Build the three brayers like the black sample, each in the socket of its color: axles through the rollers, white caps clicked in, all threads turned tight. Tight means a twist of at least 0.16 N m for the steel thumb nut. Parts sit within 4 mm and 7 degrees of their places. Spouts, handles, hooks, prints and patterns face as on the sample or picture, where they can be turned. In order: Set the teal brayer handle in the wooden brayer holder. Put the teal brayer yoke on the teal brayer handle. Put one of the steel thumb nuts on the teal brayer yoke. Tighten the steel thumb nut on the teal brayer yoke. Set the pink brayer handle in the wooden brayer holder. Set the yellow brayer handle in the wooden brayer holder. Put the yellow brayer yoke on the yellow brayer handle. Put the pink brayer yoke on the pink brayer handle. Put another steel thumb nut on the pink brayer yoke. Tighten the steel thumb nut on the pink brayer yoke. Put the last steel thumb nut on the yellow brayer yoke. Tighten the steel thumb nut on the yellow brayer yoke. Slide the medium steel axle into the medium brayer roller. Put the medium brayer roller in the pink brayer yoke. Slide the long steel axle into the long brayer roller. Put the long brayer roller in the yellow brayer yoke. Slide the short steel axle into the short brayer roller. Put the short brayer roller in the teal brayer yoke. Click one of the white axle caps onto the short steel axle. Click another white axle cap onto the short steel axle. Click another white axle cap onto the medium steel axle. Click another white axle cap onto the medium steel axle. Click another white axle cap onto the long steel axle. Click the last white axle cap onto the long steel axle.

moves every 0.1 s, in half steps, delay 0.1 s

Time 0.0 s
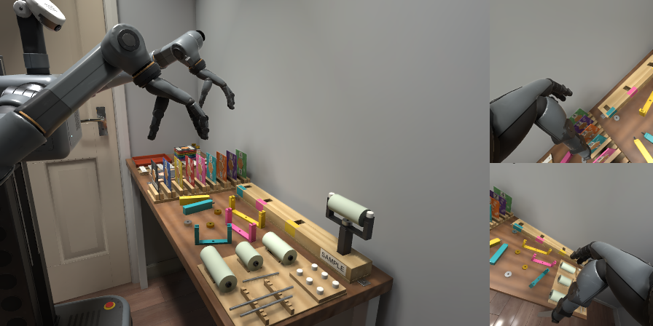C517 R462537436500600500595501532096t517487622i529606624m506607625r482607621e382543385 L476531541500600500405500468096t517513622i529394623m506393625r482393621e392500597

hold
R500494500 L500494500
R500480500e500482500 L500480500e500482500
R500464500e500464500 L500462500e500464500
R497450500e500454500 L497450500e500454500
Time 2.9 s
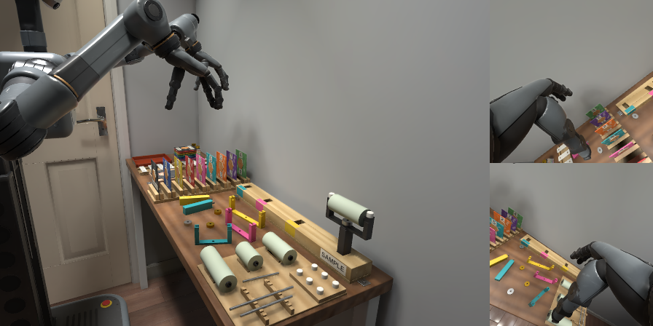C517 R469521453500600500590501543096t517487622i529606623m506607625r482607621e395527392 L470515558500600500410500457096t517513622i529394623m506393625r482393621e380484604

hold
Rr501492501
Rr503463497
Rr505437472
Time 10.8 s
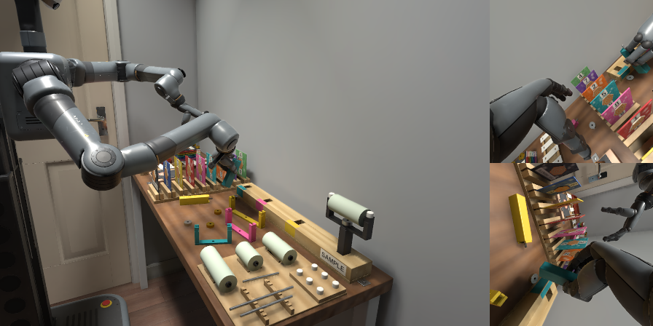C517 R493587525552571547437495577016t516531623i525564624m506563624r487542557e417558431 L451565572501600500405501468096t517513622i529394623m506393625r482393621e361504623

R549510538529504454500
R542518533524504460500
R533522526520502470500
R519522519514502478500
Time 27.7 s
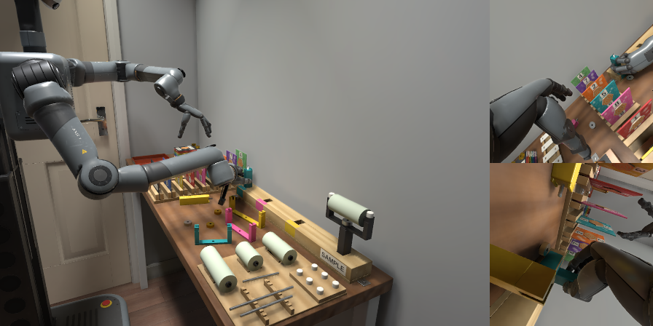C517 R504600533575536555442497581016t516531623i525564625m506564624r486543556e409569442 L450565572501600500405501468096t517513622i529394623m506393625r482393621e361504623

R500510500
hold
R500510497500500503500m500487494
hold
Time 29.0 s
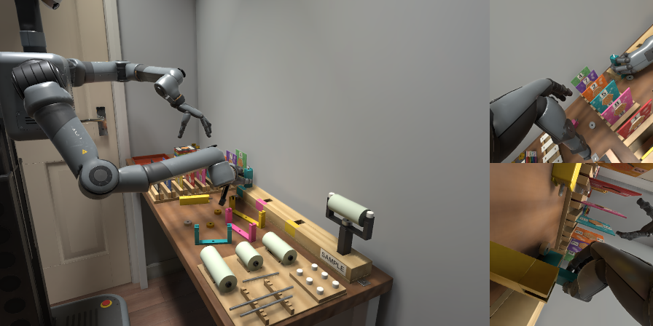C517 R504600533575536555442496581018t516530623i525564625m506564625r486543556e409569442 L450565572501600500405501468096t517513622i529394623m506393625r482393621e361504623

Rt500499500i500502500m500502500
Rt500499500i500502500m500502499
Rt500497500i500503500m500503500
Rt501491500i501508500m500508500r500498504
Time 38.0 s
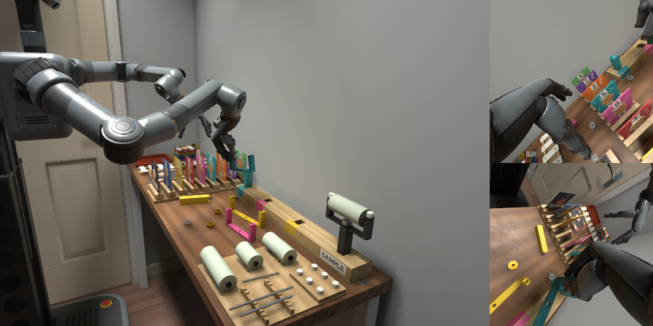C517 R491571517537593508435520573007t516532623i524556625m506556624r486542556e433540436 L451565572501600500405501468096t517513622i529394623m506393625r482393621e361504623

R530492601501532498500
R531500600501532498500
R528508587501528498500
R522514568501522498500
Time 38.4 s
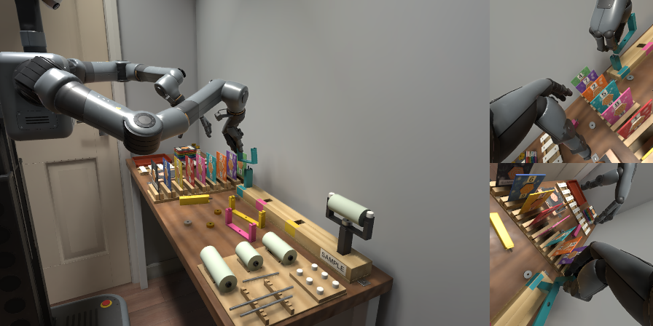C517 R497571538538593499453520586007t516532623i524556625m506556624r486542556e438539454 L451565572501600500405501468096t517513622i529394623m506393625r482393621e361504623

R514516545501516498500
R506516522
R504510505
R501506498
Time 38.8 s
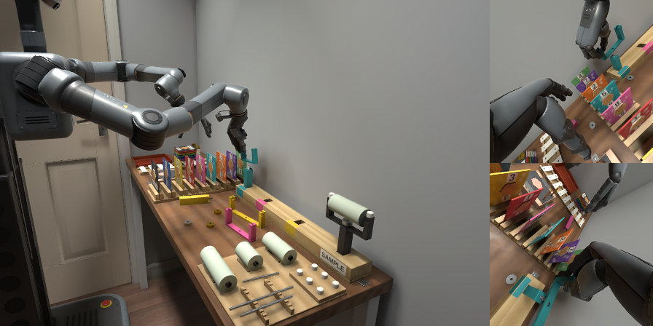C517 R499574545538592497459520589007t516532623i524556625m506556624r486542556e438539460 L451565572501600500405501468096t517513622i529394623m506393625r482393621e361504623

hold
hold
hold
R500500497511500508500t503518494i499488495
R500502497520498517500
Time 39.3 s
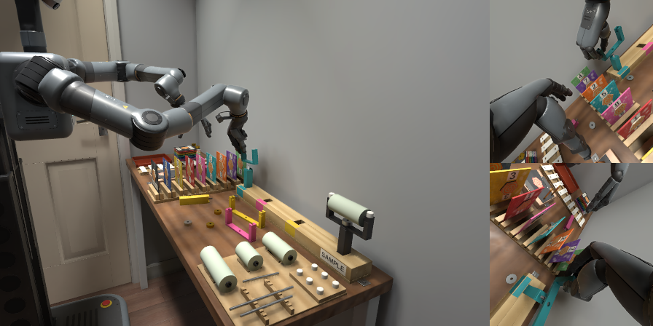C517 R499574544538593498459519589007t516532623i524556625m506556624r486542556e438539459 L451565572501600500405501468096t517513622i529394623m506393625r482393621e361504623

R500502497516498512500
R500500500506498505500
R500500500502500501500
hold
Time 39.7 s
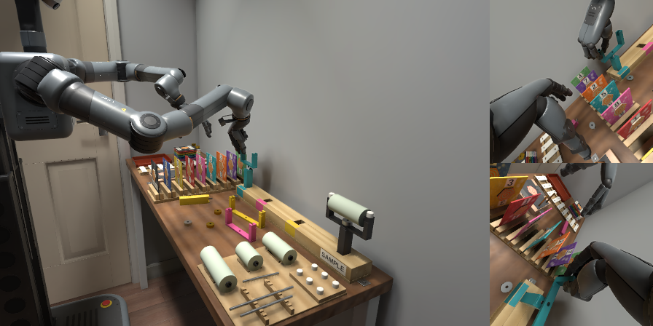C517 R499574544531595507457507590007t516532623i524555625m506556624r486542556e437540458 L451565571501600500405501468096t517513622i529394623m506393625r482393621e361504623

hold
R498502499
R497506500499498502500
R497510500500498500500
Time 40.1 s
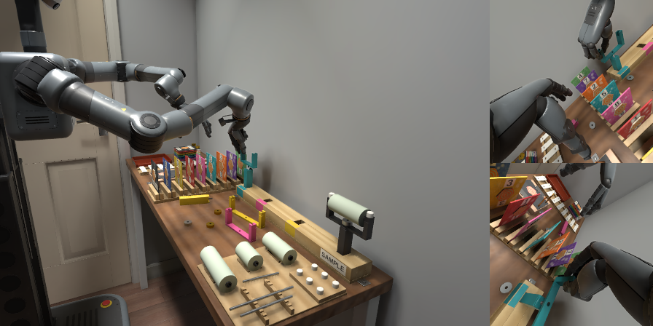C517 R499575544531595507457507590007t516532623i524555625m506556624r486542556e437540459 L451565572501600500405501468096t517513622i529394623m506393625r482393621e361504623

R497510500
R497510498503500492500
R495508496505500489500
R494508495507500488500
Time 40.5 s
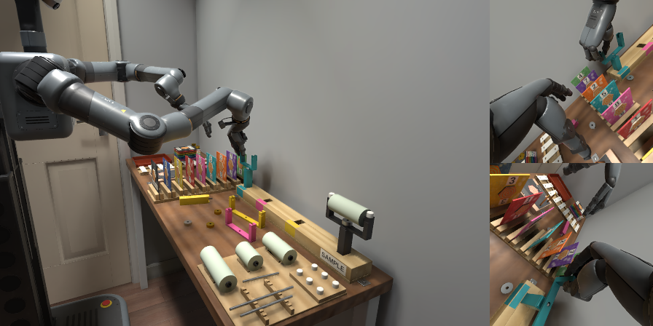C517 R498577544533594509457507590007t516532623i524555625m506556624r486542556e436543456 L451565572501600500405501468096t517513622i529394623m506393625r482393621e361504623

R494508495504500491500
R498510499501500498500
R503508502498500506500
R506506505495500511500
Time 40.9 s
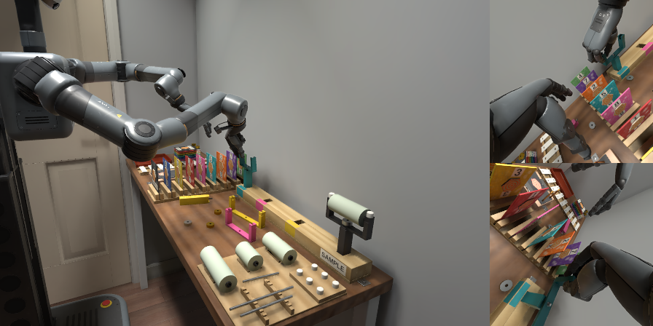C517 R498579544537592511457507590007t516532623i524555625m506556624r486542556e435544455 L451565571501600500405501468096t517513622i529394623m506393625r482393621e361504623

R506502505491500513500
R505500504
hold
hold
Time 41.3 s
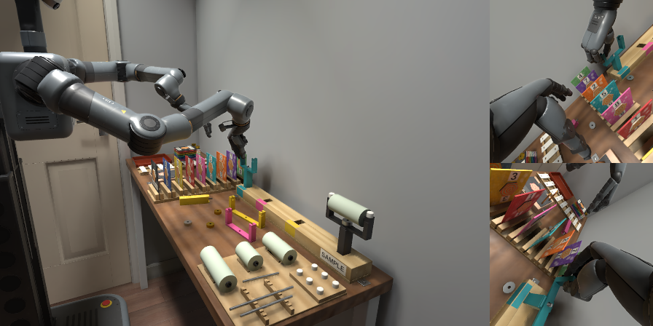C517 R499580545531595506457508590007t516532623i524555625m506556624r486542556e437542459 L451565572501600500405501468096t517513622i529394623m506393625r482393621e361504623

hold
R500500500502500501500t501509498i500494498m500496499
Rt500501500i500499500m500499500
R499500502500500500500t500499500i500501500m500501500
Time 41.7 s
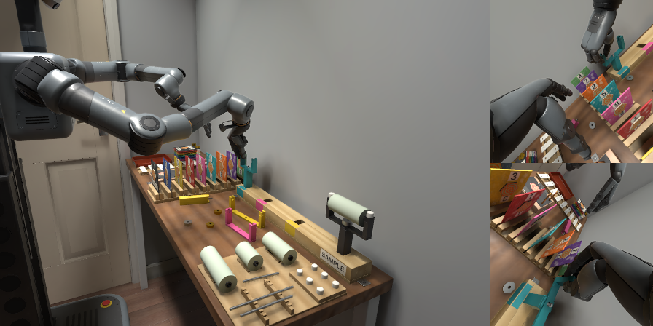C517 R499579544530595507457507590008t516532623i524556625m506557625r486542556e436542459 L451565572501600500405501468096t517513622i529394623m506393625r482393621e361504623

R498500499t500499500i500502500m500502500
Rt500498499i500502499m500502499
Rt500498500i500503500m500503500
Rt500495500i501508500m500506500r500499504
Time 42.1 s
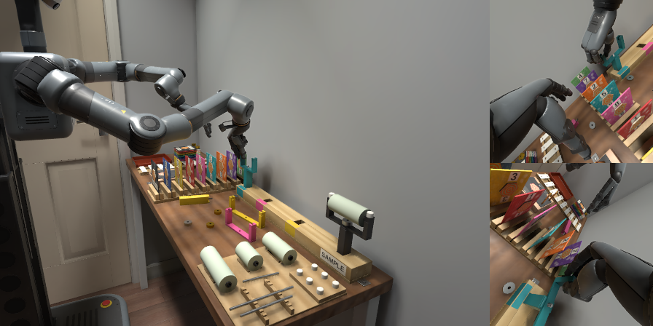C517 R499579544530595507457507590012t516530623i524558625m506559624r486542556e436542459 L451565572501600500405501468096t517513622i529394623m506393625r482393621e361504623

Rt501497500r500498506
Rt501499501r500498508
Rt500502501i500502500
Rm500501500r500500504
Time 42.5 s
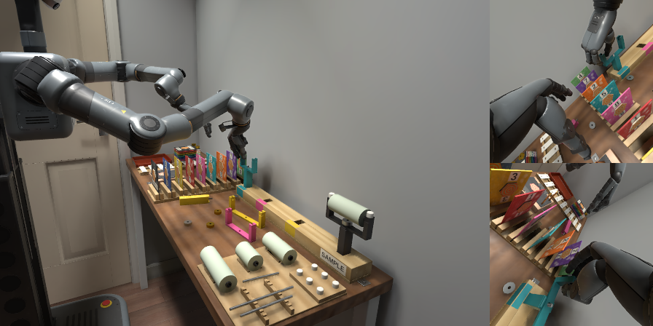C517 R499579544530595507457507590022t517527623i525565625m506564625r487540563e436542459 L451565572501600500405501468096t517513622i529394623m506393625r482393621e361504623

Rt500502500r500500503
hold
hold
R500492500
R500484500
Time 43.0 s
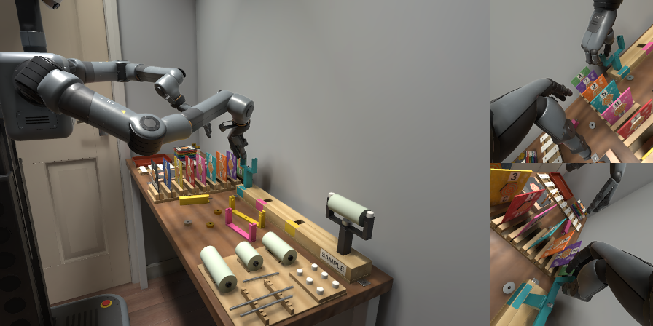C517 R499579544530595507457507590020t517529624i525565625m506565625r487540567e437542459 L451565572501600500405501468096t517513622i529394623m506393625r482393621e361504623

R500474500
R499468502
R499470502
R500480500
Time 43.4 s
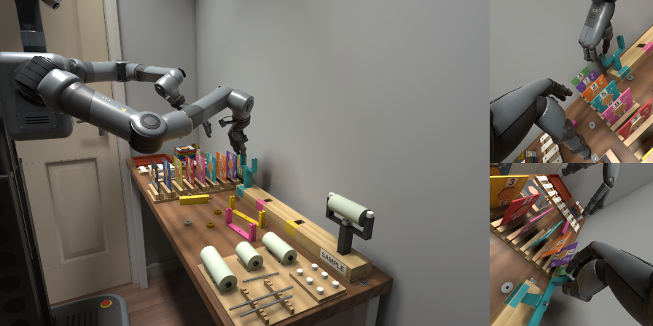C517 R499574545531595507457507590020t517529624i525565625m506565625r487540567e438540459 L451565572501600500405501468096t517513622i529394623m506393625r482393621e361504623

R501490498
hold
hold
hold
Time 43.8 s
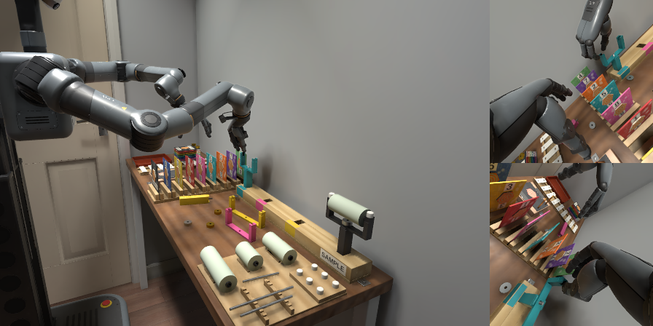C517 R499572544530595507457507590020t517529624i525565625m506565625r487540567e438539459 L451565572501600500405501468096t517513622i529394623m506393625r482393621e361504623

Rt500498500i500502500m500499500
Rt500490502i501511502m500492494
Rt500475502i503526502m500482478
Rt500465499i503532500m500480462
Rt500467496i503529496m500488459
Rm500498474
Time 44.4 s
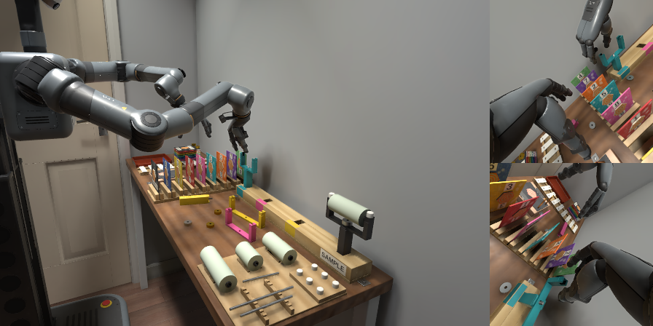C517 R499572544530595507457507590051t517502625i528594627m506545596r487540567e438539459 L451565572501600500405501468096t517513622i529394623m506393625r482393621e361504623

Rm500500487
hold
hold
hold
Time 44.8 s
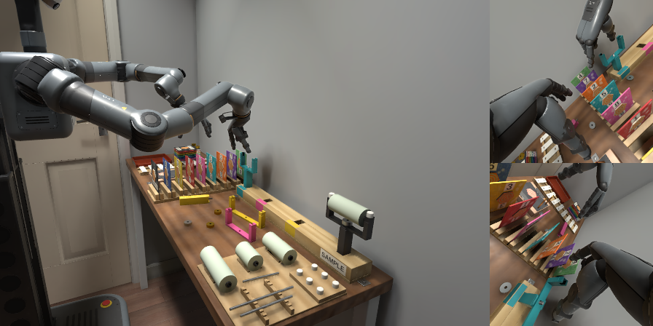C517 R499572544530595507457507590069t517487622i529601625m506544576r487540567e438539459 L451565572501600500405501468096t517513622i529394623m506393625r482393621e361504623

Re506488492
Re513470479
R500498500e517454473
Re519446474
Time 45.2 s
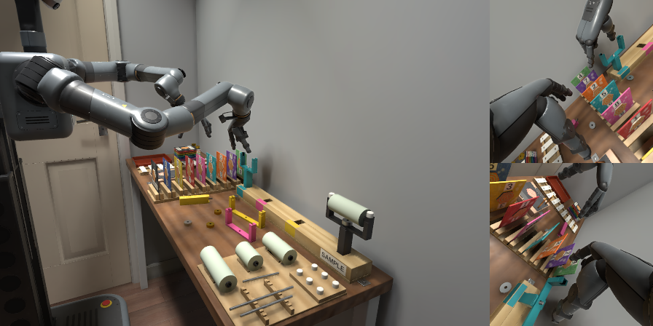C517 R499572545531595507457508590069t517487622i529601625m506544575r487540567e440534455 L451565572501600500405501468096t517513622i529394623m506393625r482393621e361504623

Re516442475
Re516442482
Re512442487
Re510442493
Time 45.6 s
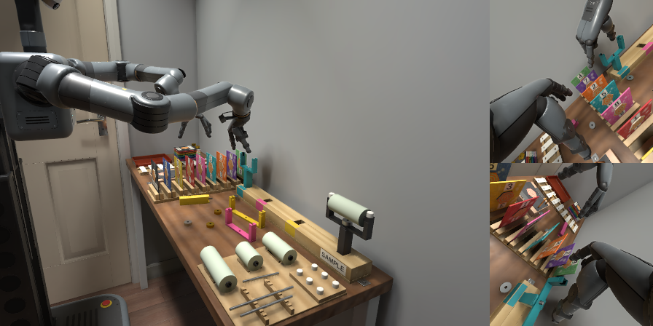C517 R499572544530595507457508590069t517487622i529601625m506544575r487540567e443521451 L451565572501600500405501468096t517513622i529394623m506393625r482393621e361504623

R499498502e510442500
Re506446499
hold
hold
